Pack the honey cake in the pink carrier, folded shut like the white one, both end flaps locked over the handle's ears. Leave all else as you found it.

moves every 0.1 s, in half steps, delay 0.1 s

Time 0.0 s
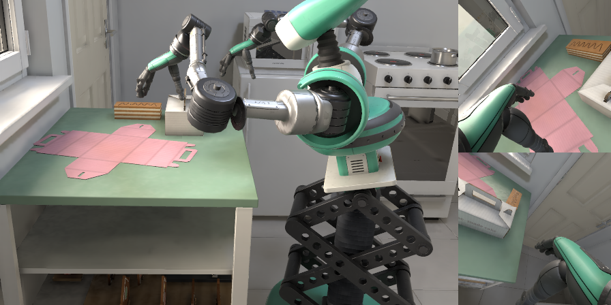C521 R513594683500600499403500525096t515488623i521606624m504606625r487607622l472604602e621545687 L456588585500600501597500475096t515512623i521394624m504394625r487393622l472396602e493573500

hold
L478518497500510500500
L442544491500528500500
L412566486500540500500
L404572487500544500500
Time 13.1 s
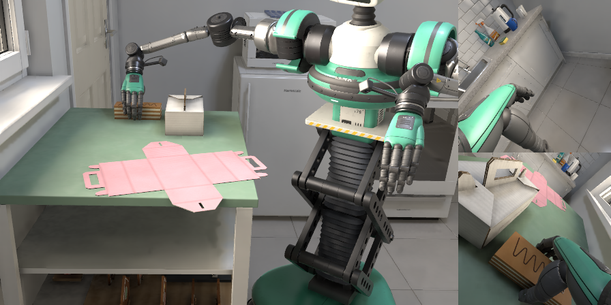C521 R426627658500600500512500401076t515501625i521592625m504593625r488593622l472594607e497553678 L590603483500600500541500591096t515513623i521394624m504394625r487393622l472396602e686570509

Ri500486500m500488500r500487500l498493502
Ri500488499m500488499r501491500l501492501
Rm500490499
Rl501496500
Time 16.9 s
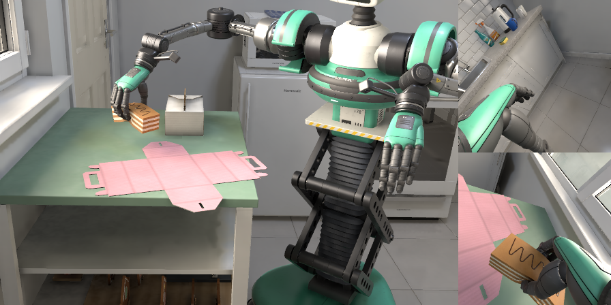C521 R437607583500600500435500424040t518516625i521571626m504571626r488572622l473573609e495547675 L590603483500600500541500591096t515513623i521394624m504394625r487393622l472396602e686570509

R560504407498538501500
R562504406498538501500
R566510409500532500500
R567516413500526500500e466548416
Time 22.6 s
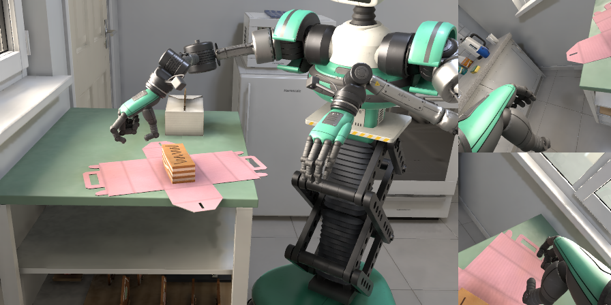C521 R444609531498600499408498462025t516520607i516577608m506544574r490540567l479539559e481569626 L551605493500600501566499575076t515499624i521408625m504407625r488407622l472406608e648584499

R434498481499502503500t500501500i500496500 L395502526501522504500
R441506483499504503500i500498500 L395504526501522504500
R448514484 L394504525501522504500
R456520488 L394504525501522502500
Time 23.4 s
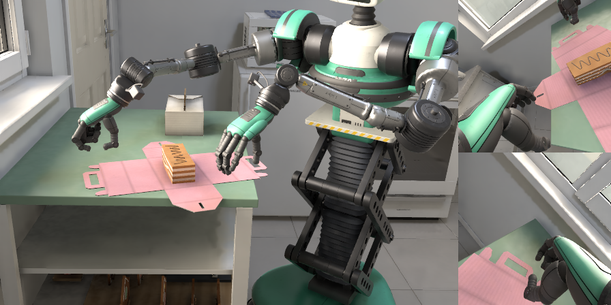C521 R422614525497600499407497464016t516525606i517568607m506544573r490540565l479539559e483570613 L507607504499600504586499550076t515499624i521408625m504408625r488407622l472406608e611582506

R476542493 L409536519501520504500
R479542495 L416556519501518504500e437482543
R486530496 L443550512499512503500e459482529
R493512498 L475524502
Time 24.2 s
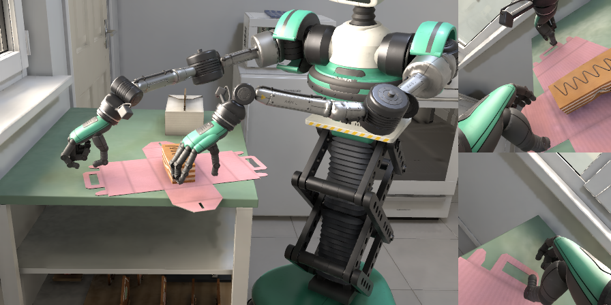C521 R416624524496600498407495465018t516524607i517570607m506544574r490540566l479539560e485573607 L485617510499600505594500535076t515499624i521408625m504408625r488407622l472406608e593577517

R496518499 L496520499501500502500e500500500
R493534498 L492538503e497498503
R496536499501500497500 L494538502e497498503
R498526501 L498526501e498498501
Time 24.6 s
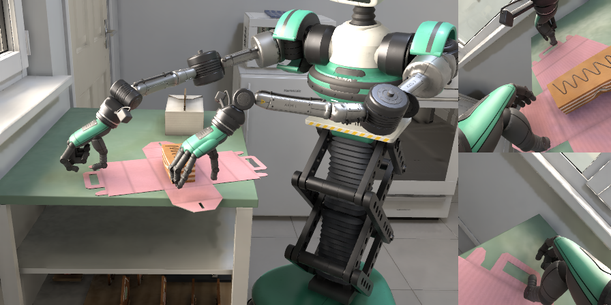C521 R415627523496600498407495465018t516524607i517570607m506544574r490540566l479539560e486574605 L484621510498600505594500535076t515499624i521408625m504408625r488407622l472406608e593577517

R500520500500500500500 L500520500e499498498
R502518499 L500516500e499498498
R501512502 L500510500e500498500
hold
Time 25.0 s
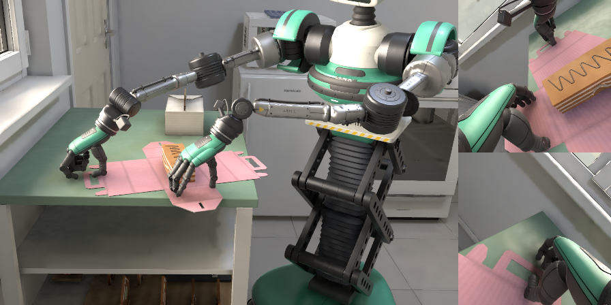C521 R415631523496600498407496465017t516525606i517570607m506544574r490540566l479539560e487575604 L484625510497600505594501535076t515499624i521408625m504408625r488407622l472406608e593576517

Rt501499501 L499508498
Rt501499501
Rt501502501i500498500 Lm500500501
Rt501504501i500495500
R498506501
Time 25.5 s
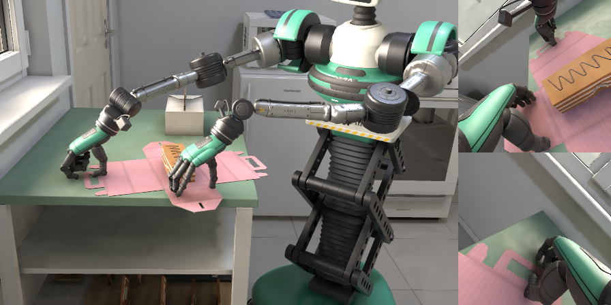C521 R415631523497600498407496465016t517525605i517569607m506544574r490540566l479539560e487575603 L483625510497600504594502535076t515499624i521408625m504408625r488407622l472406608e593576517

Ri501495500 Lm500500501e499494498
Ri501495500
Rt501502500i501495500
Rt500503500i500495500
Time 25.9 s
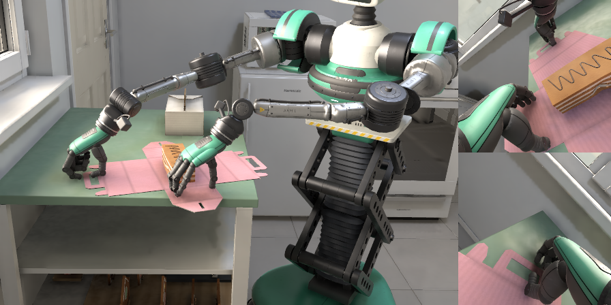C521 R415631523496600498407496465010t517528606i518563608m506543574r490540566l479539560e487575604 L483625510497600504594502535076t515499624i521408625m504408625r488407622l472406608e593575516

Rt500503500i500495500 Lm500499501
Rt500504500i500495500
Rt500504501i500496501
R498508501504500492500t500504501
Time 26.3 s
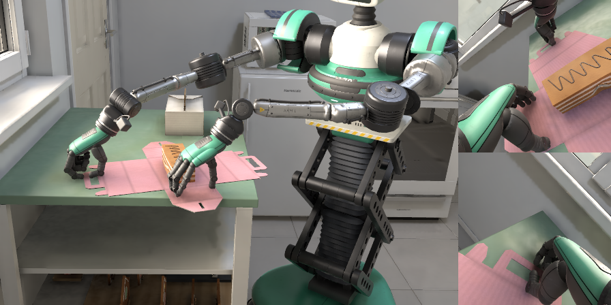C521 R415631523496600498407496465003t517532606i518557608m506543574r490540566l479539560e487575604 L483625510496600504594502535076t515499624i521408625m504408625r488407622l472406608e593575516

R500510500506500487500t500500499i500499499
R500510500502500495500t501503498i501497498m500500498r500501498l500500498
R500510500497502510500t501505497i501494497m500500497r500500497l501500497 Lm500499501
R501508502495500517500m500500497
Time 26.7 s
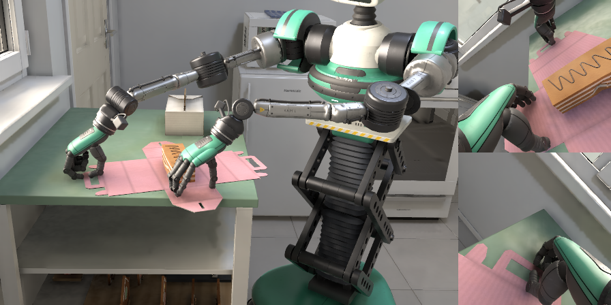C521 R415631523499600499406499465003t517532606i519557607m506544573r490540565l479539559e488574601 L483625510496600504594502535076t515499624i521408625m504408625r488407622l472406608e593575516

R501508502495500517500m500500497r500500497l501501497 Lm500498501
R498510501499500503500m500500497r500500497
R498510501503500490500m500500497l500500498
R498510501505500490500m500500497r500500497l500500498
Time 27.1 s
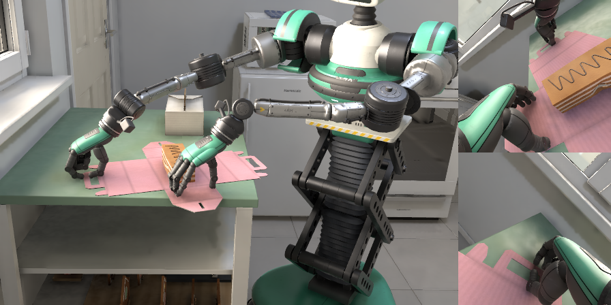C521 R415631523493600497407492465002t517533606i518558608m506544569r491540561l479540555e486576606 L484625510496600504594502535076t515499624i521408625m504408625r488407622l472406608e593575516

hold
Rm500500497r500501497l500501498
Lm499498501
R498508501m500500497l500501498
R498498501499500504500m500501498r499501499
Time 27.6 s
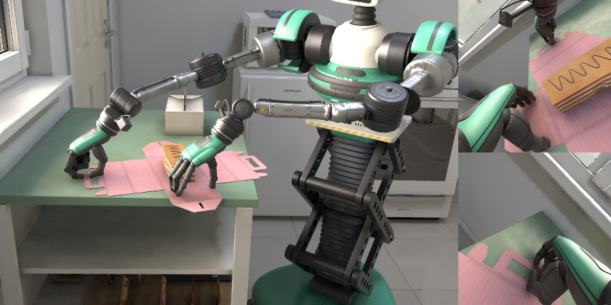C521 R415631523496600498407495465003t517533606i518558608m507544565r491541558l479540553e487575604 L483625510496600504594502535076t515499624i521408625m504408625r488407622l472406608e593575516

R500486500496500512500e487496528 L502510499503498497500e499494498
R501476497493498517500 L504508501503496497500e502490495
R506472492493496517500m500501499r500501499l500501499 L511508500501494497500e506492492
R513476483493492517500 L518510504501490497500e512498487
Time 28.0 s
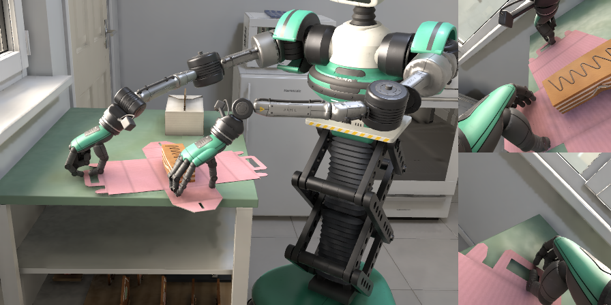C521 R415629523489599496407488464003t517533607i518557608m507545563r490541557l478541552e485575609 L483625510496600505593502536076t515499624i521408625m504408626r488407622l472406608e593574516

R522476473491486518500 L525510506503486497500
R530474470490482520500 L531508510503482497500m500501500
R532470472489482523500 L532508512503482497500m501502500
R531466479487486528500 L528508513503486497500m501503500
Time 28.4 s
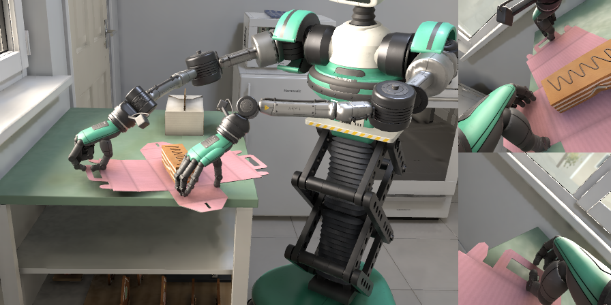C521 R418623519477597488413474458003t518533607i518558608m506545563r490542556l478542551e484575614 L488625511495600504590502544078t515499624i521408625m503404626r488407622l472406608e597573512

R526458489482490532500 L520508510503490497500m501504500
R523452500478494535500 L513508506
R522448509477498538500 L506508504501498497500m501506500
R525446517476500540500 Lm501506501
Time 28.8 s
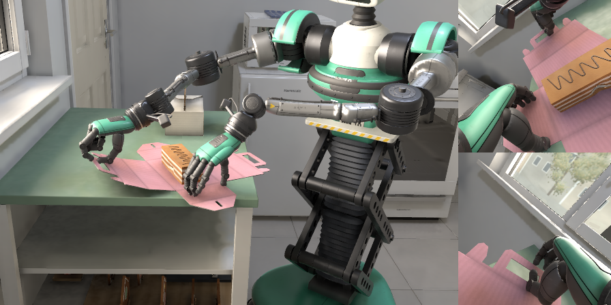C521 R424615516458587475425451455003t518533607i518557608m506545563r490542556l478542551e483577622 L491625513495600504586502551078t515499624i521408625m504404625r488407622l472406608e600574510

R528446520477502542500 L503508503m501506501
R531448523476502540500
R531452521477500538500e502502529 Lm500506501
R520468514485500524500
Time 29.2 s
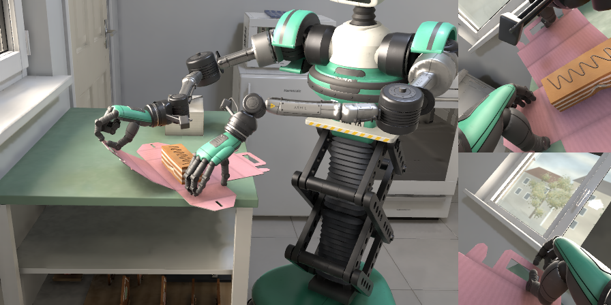C521 R430604519436567462442426466003t518533607i518557608m506545563r490542556l478542551e483579630 L492625513495600504586502551077t515498624i521408625m505406625r488407622l472406608e600574510

hold
R496496501
Lm500507500
Rt500504498i501496497r500501500 L503506503
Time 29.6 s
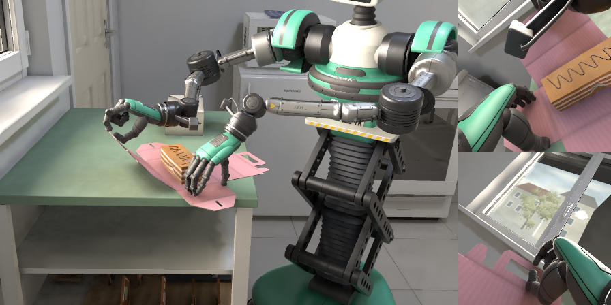C521 R433600520430557457451418471004t518533607i518557608m507545563r490542556l478542551e483579633 L491625513495600504586502551077t515499624i521408625m505406625r488407622l472406608e600574510

Rt500501499i500499499 L508496504
R494494502t500499500i500501500r500499500 L513480508
R492492503506496498500t500498500r500499500 L524456519
R491496505514490491500t500495500i499507500m500499503r500499502l500499501 L533442535499504503500m499498500
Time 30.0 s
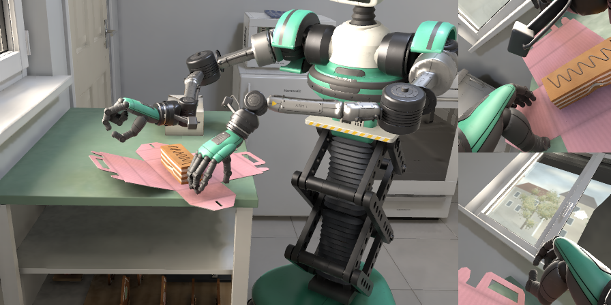C521 R432599520430557458451418471004t518532607i518557608m507545563r490542556l478542551e483579633 L493623514496600505586501551074t515499624i521408625m505413625r488407622l472406608e601573509

R483498512524480483500t499491500i499511500m500499506r500500504l501497503 L545454556495512515500m499496500e551494465
R478500516530472477500t498489500i498515499r500499503l500499504 L555476578489522529500m500495500e571512462
R475500519533468474500t497488501i498514500m500500506r500499506l500499503 L562492593487528536500m500497500e580530470
R475502519535468473500t499493500m500500505l500501504 L562498599488530538500e576540482
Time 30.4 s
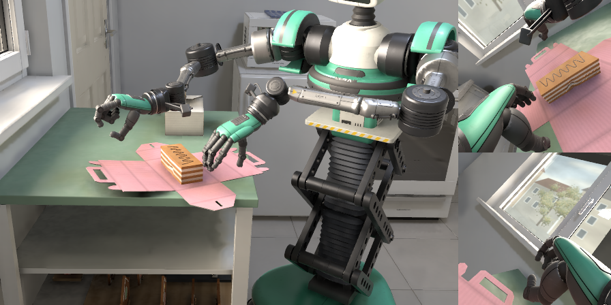C521 R429600523444572459447431450021t517522607i517570608m506544568r490541560l478540554e482573638 L503615526482598500589516542076t515499624i521408625m504408625r488407622l472406608e610573503

R475508519533468474500t499497500m500499505r500499504l501499504 L559500596487528536500e567542491
R476516517531470474500r500500502l501499504 L558502592489528534500e561544498
R474524518531472474500i500501500r500500502 L554500587489528534500e557546505
R473534520532472476500 L553502585489526534500e555550510
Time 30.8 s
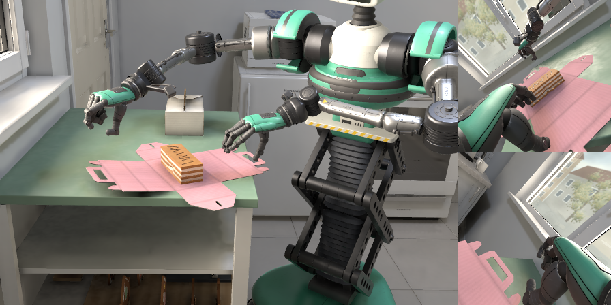C521 R424603527466589469450455426028t516517607i516577608m506543574r490540565l479539559e480564641 L514614545457590497588542521076t515499624i521408625m504408625r488407622l472406608e624581500

R472540523532470476500e497500461 L550506582489524534500e552552516
R470550523533468474500 L544518571490524531500
R473558520531468472500 L532528555493520524500
R478554516527470476500 L518538532
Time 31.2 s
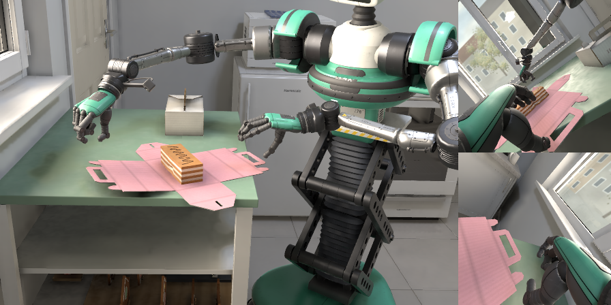C521 R418612533487598486461482409028t515517607i516577608m506543574r490540566l479539559e480563633 L523616560438578499578562503076t515499624i521408625m504408625r488407622l472406608e635591503

R482554515524474479500 L507544514
R487552511517484488500 L501552504500500500500e508524516
R494552508 L498556501e508522516
R496552508 L498540501e504516511
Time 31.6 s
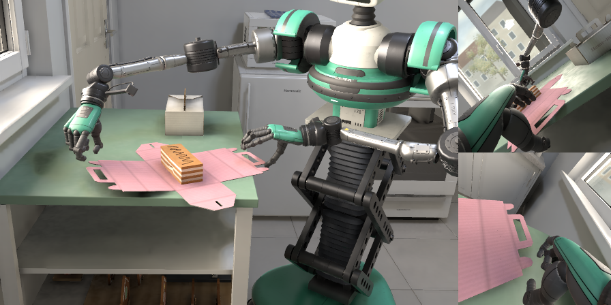C521 R415623535501600500474500403028t515517607i516577608m506543574r490540566l479539559e482566614 L524626563435576500576565501076t515499624i521408625m504408625r488407622l472406608e639598507

R498552505
R499536503
R500514500500500500500
hold
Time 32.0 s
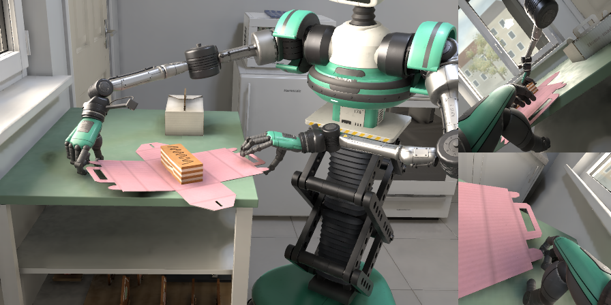C521 R414631536500600500474500403028t515517607i516577608m506543574r490540566l479539559e483570611 L524629563435576500576565501076t515499624i521408625m504408625r488407622l472406608e640600509

hold
R510492509t501499500 L490500489
R519482519t500499500 L479496478
R523464524499500498500 L477472478
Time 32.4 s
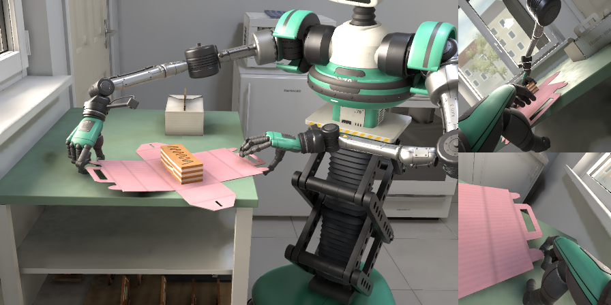C521 R416630537500600500474500403029t516516607i516577608m506543574r490540566l479539559e483570613 L523629561435576500576565501076t515499624i521408625m504408625r488407622l472406608e640600509

R524450519499500496500 L481444483500498500500
R522438515498500494500 L481420483500494500500e472458474
R524434515499500492500 L477412483498494501500e465452472
R529432517499500490500e496470542 L469410479498494501500e460450476
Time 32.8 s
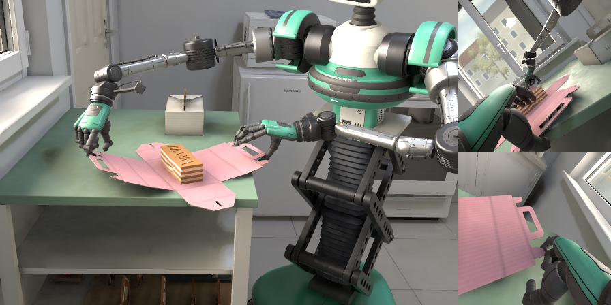C521 R421620541503600499474500403030t516516607i516578608m506543574r490540566l479539559e480566626 L518617558436576499576564502077t515500624i521408625m504408625r488407622l472406608e636595505

R535436522497500491500e498472547 L462414475500494500500e459450480
R541438526497500491500 L453418470500494500500t499498501e457450486
R548442528499498490500 L448426467500492500500e454454491
R554448532499498490500i500499499 L446438462499484504500t499497501e455472499
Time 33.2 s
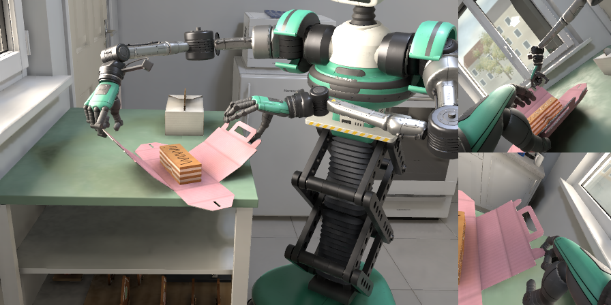C521 R429607546509600497474500404030t516516607i516578608m506543574r490540566l479539559e480561636 L510600552436576496576565505077t515500624i521408625m504408625r488407622l472406608e627584501

R558456533497500491500 L445450458499476509500e455490510
R561464536496500489500 L447462459497470510500e452504519
R565472539498500488500i500499500 L446468462496466512500t500497500e445510526
R568482542498498488500 L443478465495464510500e437512533
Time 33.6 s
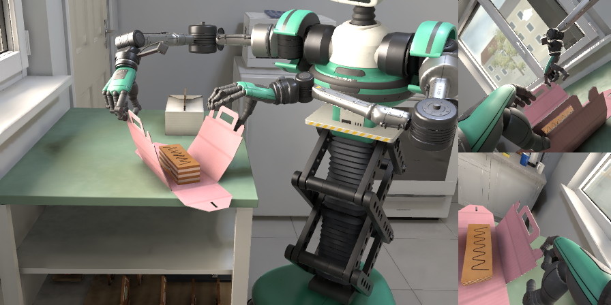C521 R441599552516599495474500404030t516516607i516578607m506543574r490540566l479539559e481558648 L499590544434573484571568518076t515499625i521408625m504408625r488407622l472406608e618580502

R570490541499498490500 L437484467497464510500e431508539
R566498538499500490500 L436490469498468505500
R559506534499500490500 L443494476499474503500
R536506523 L466498487499484503500t501500500
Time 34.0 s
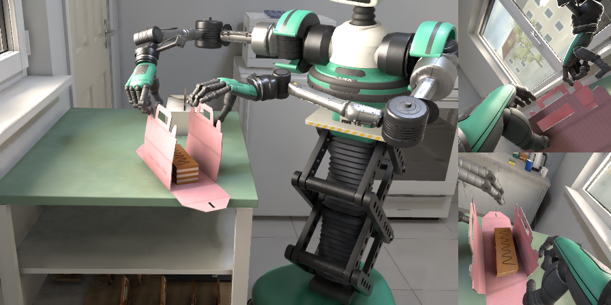C521 R456598560523597494474500404029t516516607i516577608m506543574r490540566l479539559e486555661 L486587536436570468562572533074t514497625i521408625m504408625r488407622l472406608e604582510

R513502508 L486500496
hold
Lt501500500
R500500500 L499500498501500497500t501501500
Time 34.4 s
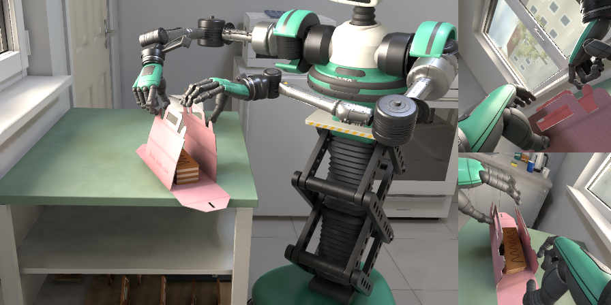C521 R459598562525597493474500403029t516516607i516577607m506543574r490540566l479539559e488554665 L483587535437569464559572535075t515498625i521408625m504408625r488407622l472406608e600582514

L487504492509502482500
L475508483517504469500
L467512480522506460500e470452504
L467512480524506460500e467432503
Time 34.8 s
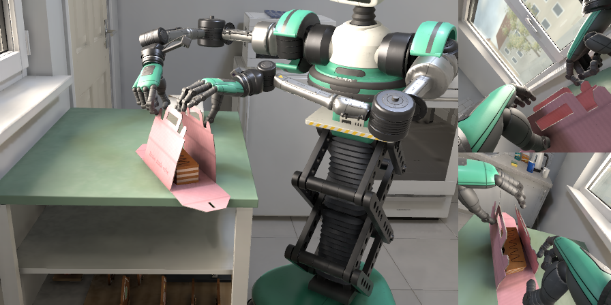C521 R459598562525597493474500403029t516516607i516577607m506543574r490540566l479539559e488554665 L480589533448580471570560539076t515499625i521408625m504408625r488407622l472406608e597579514

L474512481527506461500e469424502
L482512485530506466500e476430504
L488514485536506468500e481440507
R499500498 L491512486539504472500t499500499e484450510
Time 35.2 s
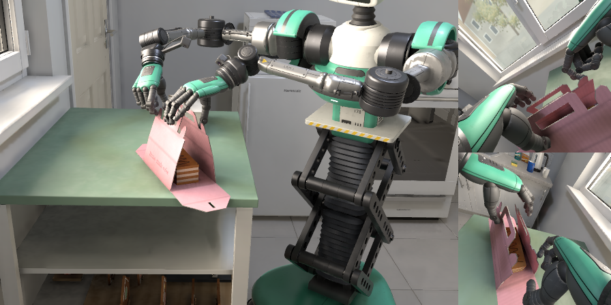C521 R459598562525597494474500403029t516516607i516577607m506543574r490540566l479539559e488554665 L476592531471595491584530544076t516499624i521408625m504408625r488407622l472406608e591565515

R489502493500502500500 L493514487539504473500e482460515
R476502487500504500500 L494514489538504476500t499499500e481470519
R468500482500506500500 L495508493524502485500e486482515
R470502481500508500500 Lt499498500
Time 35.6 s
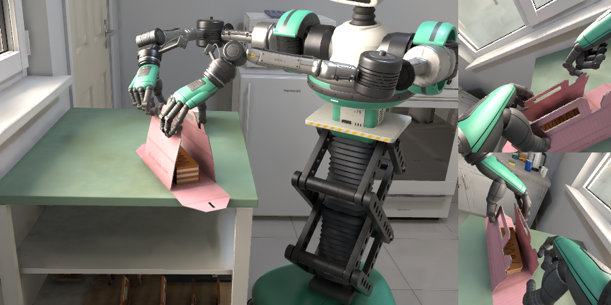C521 R455599561525597493472500404029t516516607i516577607m506543574r490540566l479539559e487555663 L475595529489598517589502546077t515500624i521408625m504408625r488407622l472406608e587557518

R481500488 L503500501502500499500t499497500
Ri500501500
hold
R500500500
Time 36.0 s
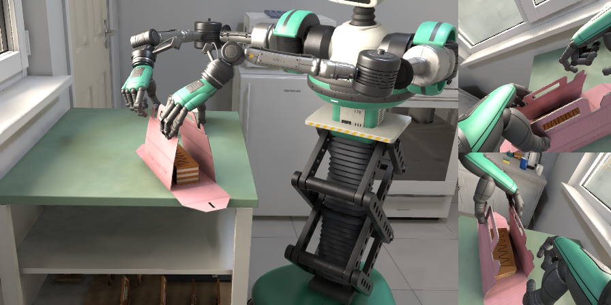C521 R452599558525597492469500405029t516516607i516577607m506543574r490540566l479539559e485556660 L475595529490598519589500546076t515499624i521408625m504408625r488407622l472406607e586556519

Lt500497500i500507500m500507500r500507500l500504501
Lt501493500i500516500m500513500r500515500l495502501
Lt502480500m500513500r500515500l492498499
Li500510500m500513499r500511500l495496499
Li500510500m500508500r500508500l500498499
